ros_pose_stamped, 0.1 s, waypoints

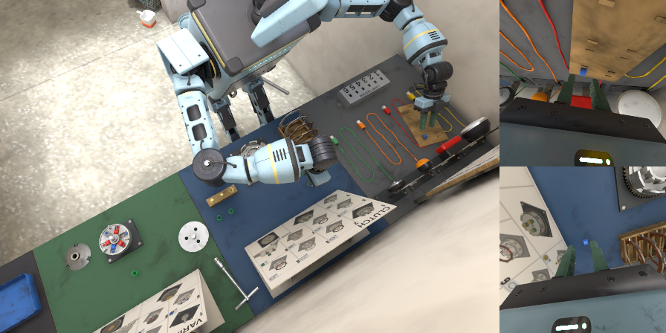R 532 -101 142, -1 -1 -100, -98 19 1, 29. L 622 458 62, 55 -18 -82, 33 94 1, 30. Base. Camera 686 -441 1053, -31 21 -93, 58 82 -1
right_pose: {position: {x: 0.5323, y: -0.1008, z: 0.1422}, orientation: {x: 0.638, y: -0.770, z: 0.001, w: 0.005}}
right_gripper: {position: 0.0285}
left_pose: {position: {x: 0.6221, y: 0.4584, z: 0.0622}, orientation: {x: 0.160, y: 0.940, z: -0.047, w: 0.298}}
left_gripper: {position: 0.0296}
base: {forward: 0.0000, left: 0.0000, turn_left: 0.000}

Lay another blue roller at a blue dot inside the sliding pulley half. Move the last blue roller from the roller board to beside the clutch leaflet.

right_pose: {position: {x: 0.5443, y: -0.0599, z: 0.0871}, orientation: {x: 0.626, y: -0.780, z: 0.001, w: 0.003}}
left_pose: {position: {x: 0.6221, y: 0.4577, z: 0.0626}, orientation: {x: 0.160, y: 0.940, z: -0.047, w: 0.298}}
base: {forward: 0.0001, left: 0.0003, turn_left: 0.000}
